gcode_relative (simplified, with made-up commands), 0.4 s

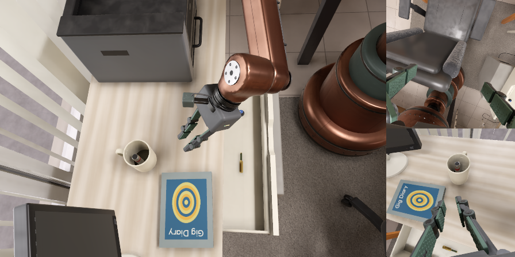R 449 -775 270, 25 -52 -82, -88 -47 2, 26. L 559 -80 554, -6 17 -98, 1 -98 -17, 138. Camera 672 -679 983, -33 -11 -94, -5 99 -10

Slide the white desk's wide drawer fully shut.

T1 G91 G1 X-34.9 Y85.6 Z-23.3 A-1.9 B-0.8 C-5.8 S25.8
T2 G91 G1 X0.0 Y0.1 Z0.0
